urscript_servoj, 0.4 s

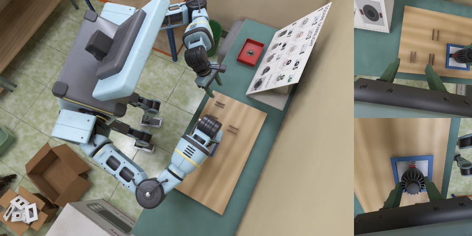R joints 119 32 -83 98 -92 96 -18, 528 -135 69, 0 0 -100, -99 10 0, 50. L joints 116 34 -72 119 -114 91 60, 524 84 139, 46 -17 -87, -35 -94 0, 60. Torso joints 330. Base. Camera 530 -347 1025, -16 28 -95, 97 22 -10
servoj([2.0712, 0.5520, -1.4416, 1.7074, -1.6138, 1.6756, -0.3193]) # right
rq_move(139) # right
servoj([2.0263, 0.5864, -1.2643, 2.0706, -1.9929, 1.5834, 1.0488]) # left
rq_move(115) # left
set_torso([0.330])
set_base([0.000, 0.000, 0.0000])

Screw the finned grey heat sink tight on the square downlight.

servoj([2.0635, 0.5545, -1.4368, 1.7145, -1.6246, 1.6734, 0.5035]) # right
rq_move(162) # right
servoj([2.0251, 0.5863, -1.2654, 2.0701, -1.9940, 1.5823, 1.0486]) # left
set_base([0.000, 0.000, -0.0001])
